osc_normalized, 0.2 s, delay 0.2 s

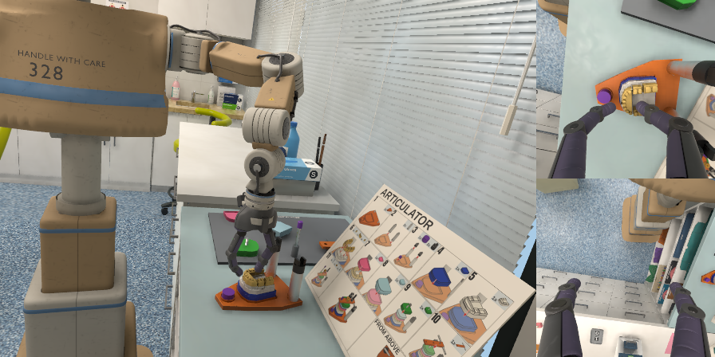R 285 -197 424, 0 0 -100, 0 100 0, 126, tips 0 -74 146, 0 74 147. L 435 363 77, -1 1 -100, -19 98 1, 29, tips 0 23 146, 0 -22 147. Base. Camera 1106 102 509, -88 36 -30, 33 93 15

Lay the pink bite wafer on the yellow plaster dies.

[0.000, 0.000, 0.000, 0.000, 0.000, 0.000, -1.00, 0.000, 0.000, 0.000, 0.000, 0.000, 0.000, -0.140, 0.025, 0.149, -0.010, 0.033, -0.020, -0.15, 0.000, 0.000, 0.000, 0.000, 0.000, 0.000, 0.000, 0.000, 0.000]
